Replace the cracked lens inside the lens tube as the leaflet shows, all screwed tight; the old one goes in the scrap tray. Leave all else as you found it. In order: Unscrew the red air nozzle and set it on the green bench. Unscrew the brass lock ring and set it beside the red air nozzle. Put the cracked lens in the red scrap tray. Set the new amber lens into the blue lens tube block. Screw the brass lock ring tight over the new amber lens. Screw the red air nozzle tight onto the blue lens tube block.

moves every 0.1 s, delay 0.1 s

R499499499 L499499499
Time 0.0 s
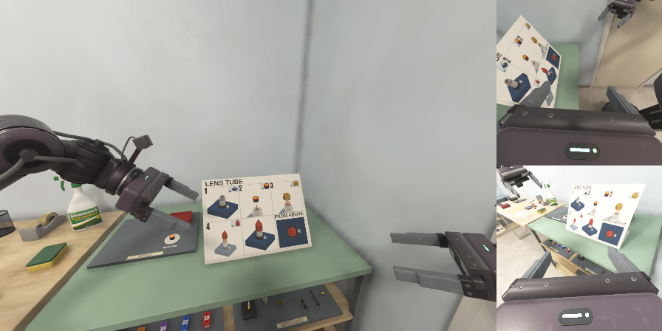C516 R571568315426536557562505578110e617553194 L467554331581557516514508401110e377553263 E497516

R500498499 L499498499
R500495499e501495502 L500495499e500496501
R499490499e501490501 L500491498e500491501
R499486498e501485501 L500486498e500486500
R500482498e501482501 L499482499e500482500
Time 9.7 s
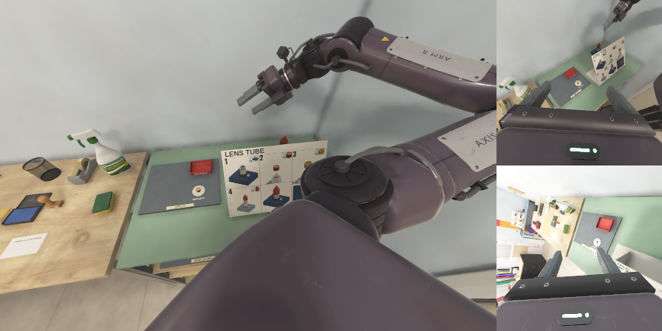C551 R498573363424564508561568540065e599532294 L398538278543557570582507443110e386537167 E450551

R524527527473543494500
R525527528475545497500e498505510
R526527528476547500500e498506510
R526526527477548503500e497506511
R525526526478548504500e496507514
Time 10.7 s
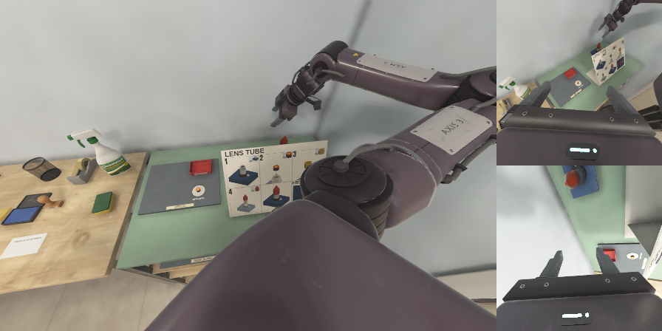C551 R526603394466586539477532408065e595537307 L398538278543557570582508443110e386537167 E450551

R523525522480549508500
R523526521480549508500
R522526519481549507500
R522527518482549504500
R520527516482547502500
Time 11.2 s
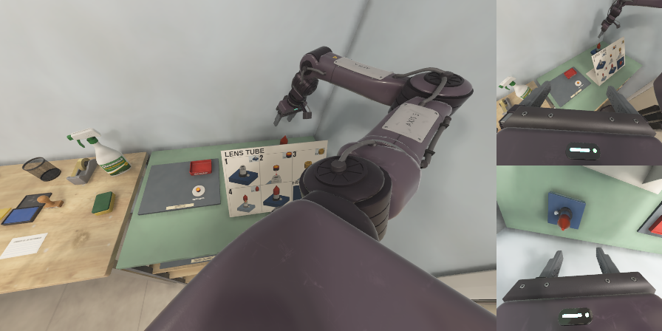C551 R539619407485595527407496463065e586544321 L398538278543557570582508443110e386537167 E450551

R514521510486536501500
R509516505491525499500
R508512503493520499500
R507512503493519499500
R506514502493518498500e472508517
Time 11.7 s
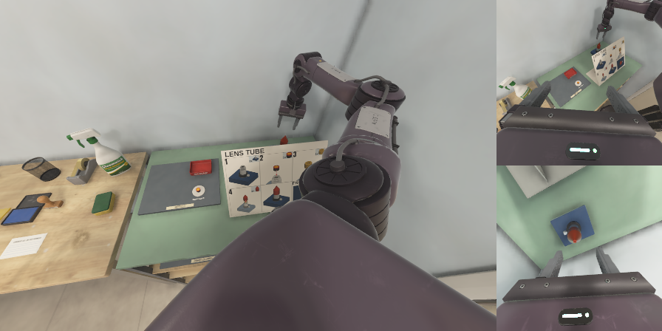C551 R545630412495599510403493522065e572554334 L398538278543557570582508443110e386537166 E450551

R504516501493518498500e469500518
R502513501494515498500e469498515
R501507499496509498500e477499509
R501501498
hold
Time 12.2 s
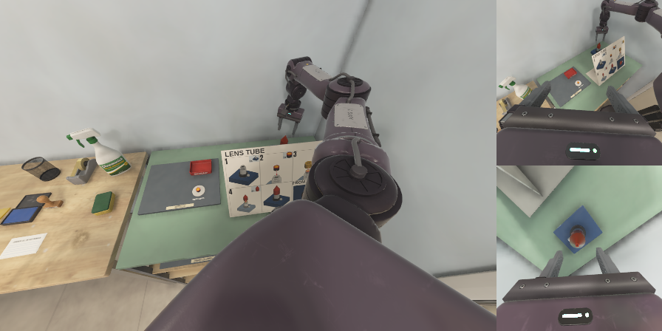C551 R547636413500600500412500547065e559554341 L398538278543557570582507443110e387537166 E450551

hold
hold
hold
hold
hold
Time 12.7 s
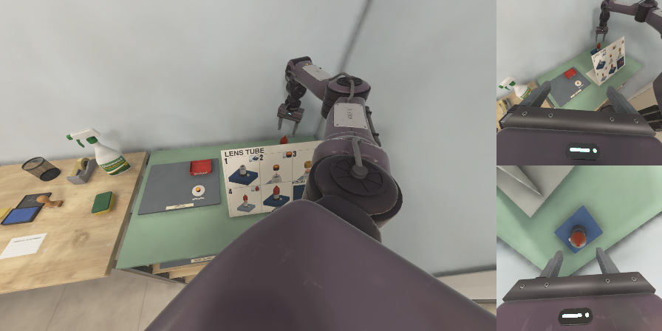C551 R547636413500600500412500547065e558555342 L398537278543557570582508443110e386537166 E450551

R500498496
hold
hold
hold
hold
R499509494500500501492
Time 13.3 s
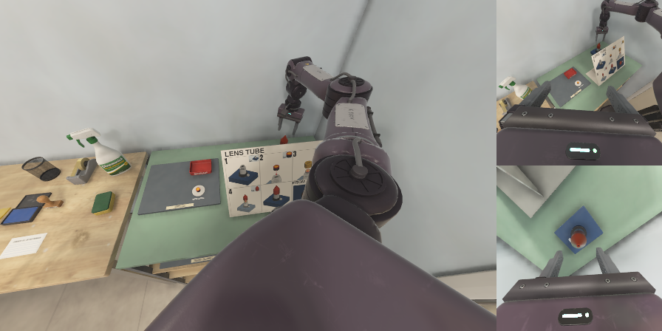C551 R547636412500600500412500547065e559554341 L398537278543557570582508443110e386537166 E450551

R499520490
R501530493
R501534497
R500528498
R500517498
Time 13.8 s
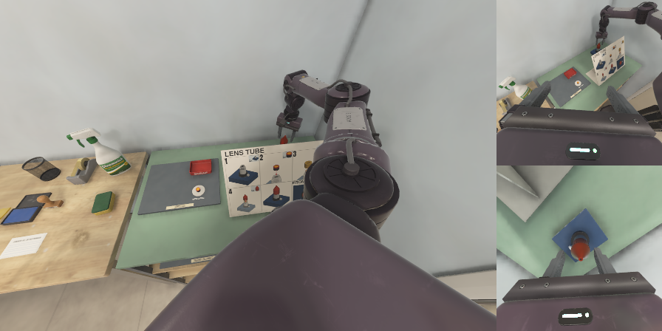C551 R547649410499600500412500547057e559558341 L398537278543557570582508443110e386537167 E450551

R499508498
R501502498
hold
hold
hold
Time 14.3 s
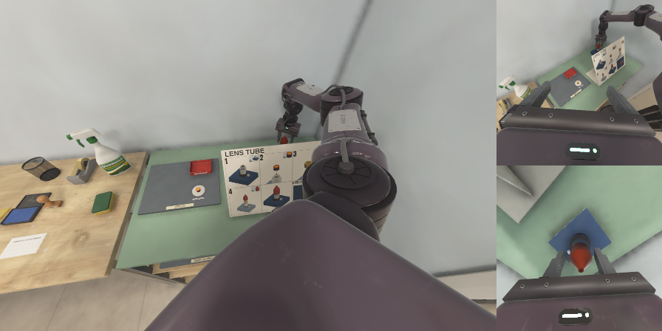C551 R547654410499600500412499547057e558560341 L398537278543557570582508443110e387537166 E450551

hold
R499499498500500500460
R499498498500500500460
R500498498500500500460
hold
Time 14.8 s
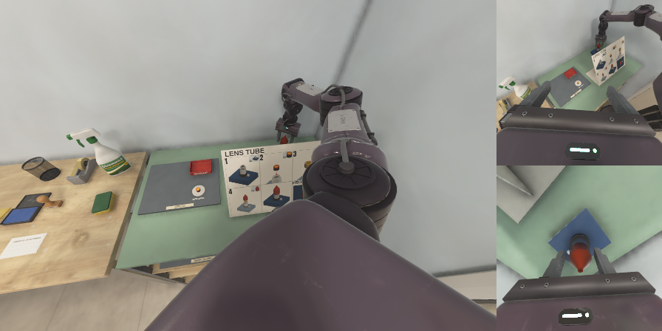C551 R547654410499600500412500547057e558560341 L398537278543557570582507443110e386537166 E450551

hold
hold
hold
R500499498500500500460
R501499497500500500490
R501499497500500500490
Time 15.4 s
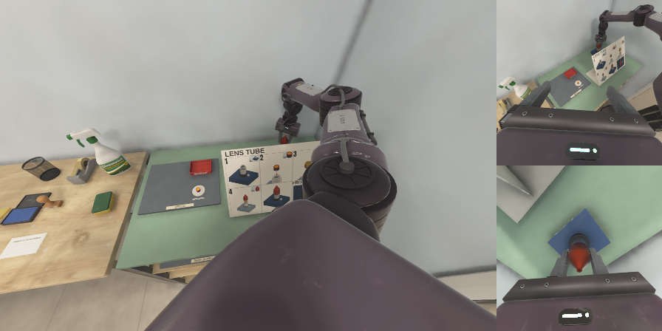C551 R547654410499600500412499547039e558560341 L398537278543557570582507443110e387537166 E450551

R501499497500488499490
R501499497500466499500
R501499497501450500500
R501499497501445500500
R501499497500445500500
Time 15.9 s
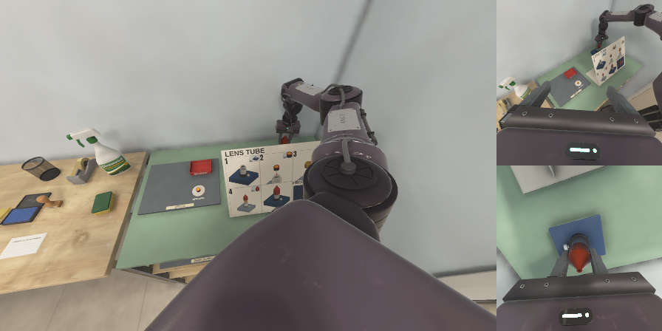C551 R547654410499600500400499494039e558560341 L398537278543557570582507443110e387537166 E450551

R501499497500446500500e494495501
R501499497501446500500
R501499497500446500500
R501499497500446500500
R501499497500445500500
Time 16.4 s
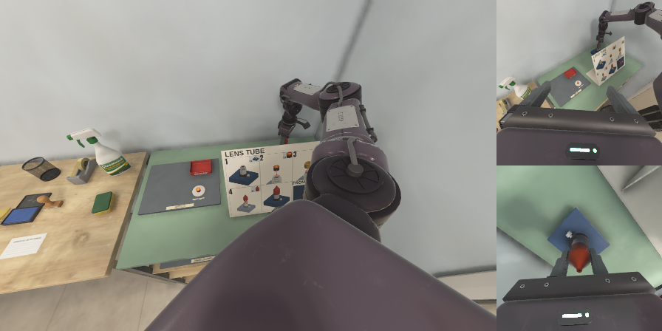C551 R547654410500600500455500411039e557558342 L398538278543557570582507443110e387537166 E450551

R501499497500446500500
R501499497500446500500
R501499497500446500500
R501499497500446500500
R501499497500446500500e495493502
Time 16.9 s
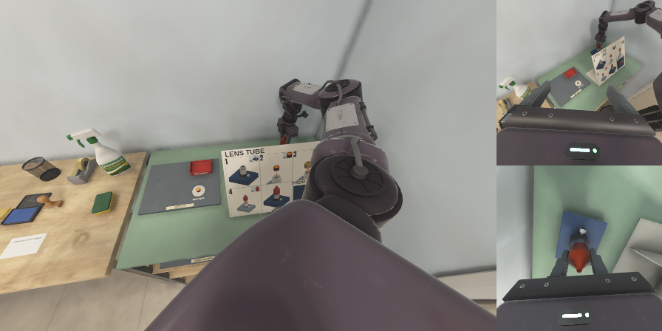C551 R547654410500600500554500416039e557556342 L398538278543557570582507443110e387537166 E450551

R501499497500446500500
R501499498500446500500
R501499498500446500500e498505500
R501499498500446500500
R501499498500446500500
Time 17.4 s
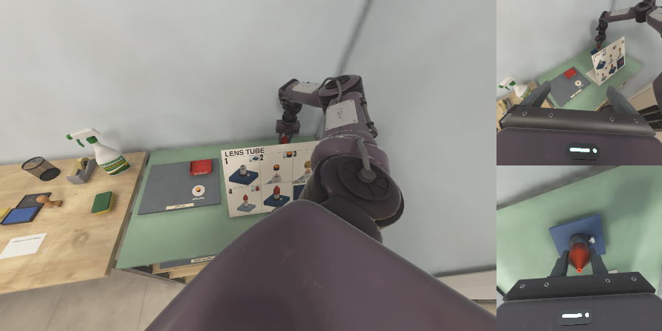C551 R547653411500600500600500505039e557553342 L398537278543557570582507443110e387537166 E450551

R501499498500447500500
R501499497500447500500e497502501
R501499497500446500500
R501499497500446500500
R501499497500458500500
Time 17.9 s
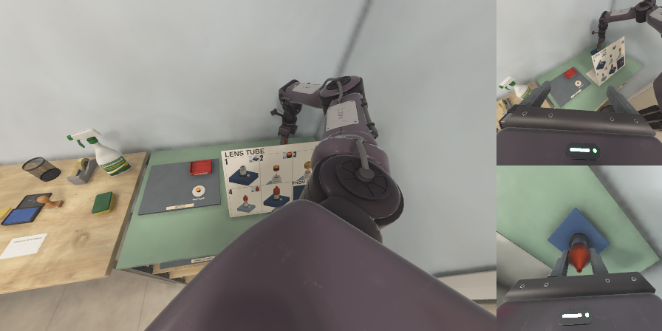C551 R547654410500600500547500588039e557555342 L398538278543557570582508443110e387537166 E450551

R501499497500480500500
hold
hold
R500498498500500500500
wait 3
R500498498500500500510
hold
hold
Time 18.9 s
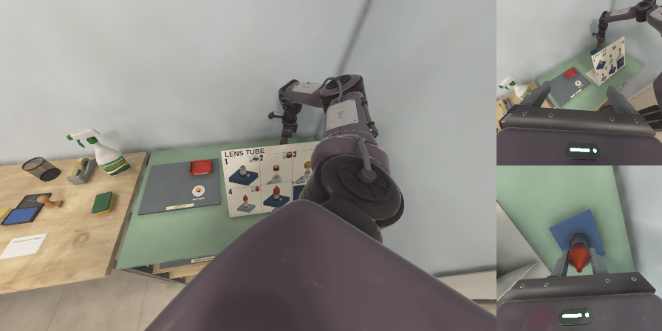C551 R547654410500600500520500598039e557554342 L398538278543557570582508443110e387537166 E450551

hold
R500499498500502500500
R500499498500520500500
R500499498500541500500
R501499498500551500500
